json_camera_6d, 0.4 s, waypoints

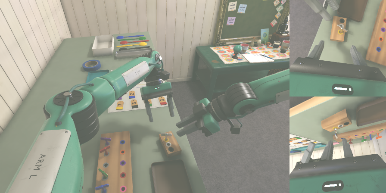R 122 109 604, -72 49 48, -9 63 -77, 26. L 63 74 674, 21 98 3, -96 22 -20, 74. Camera 565, -5 -78 -63
{"right": {"position": [0.122, 0.109, 0.604], "rotation": [0.683, 0.604, 0.411, -0.089, 0.627, -0.774], "gripper": 0.026}, "left": {"position": [0.063, 0.074, 0.674], "rotation": [0.198, -0.010, -0.980, -0.957, 0.216, -0.196], "gripper": 0.074}}

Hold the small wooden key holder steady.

{"right": {"position": [0.087, 0.128, 0.631], "rotation": [0.677, 0.627, 0.385, -0.148, 0.629, -0.763], "gripper": 0.020}, "left": {"position": [0.080, 0.139, 0.676], "rotation": [0.191, -0.011, -0.981, -0.956, 0.223, -0.189], "gripper": 0.074}}
